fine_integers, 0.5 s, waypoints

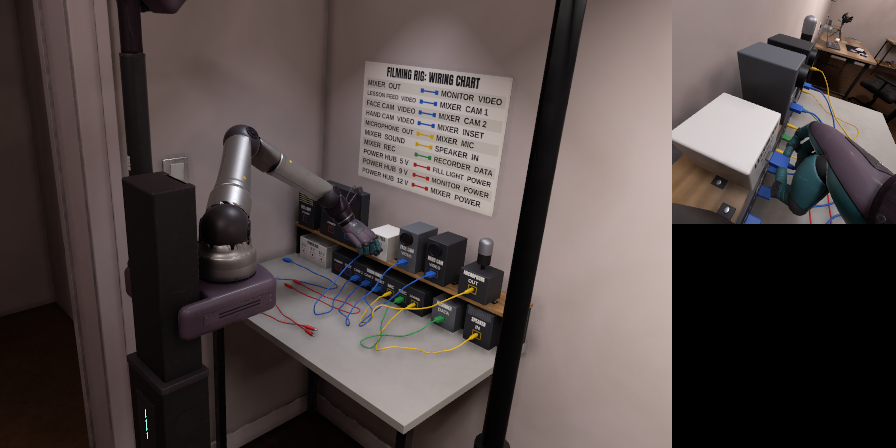R 667 93 153, 42 6 -90, 2 -100 -6, 6, tips 19 32 107, 18 62 108, 6 44 63, -10 42 57, -20 38 54. Base. Camera -591 -1021 858, 66 67 -34, 72 -69 5
66680,9344,15311,-30051,-78,-6656,602,1891,3193,10687,1812,6199,10850,635,4393,6334,-970,4191,5684,-2038,3778,5419,0,0,0

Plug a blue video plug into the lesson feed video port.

67425,9453,15438,-30189,989,-6725,0,2104,5797,8845,2454,3401,8731,632,4393,6395,-990,4176,5663,-1966,3780,5460,2,-2,-1
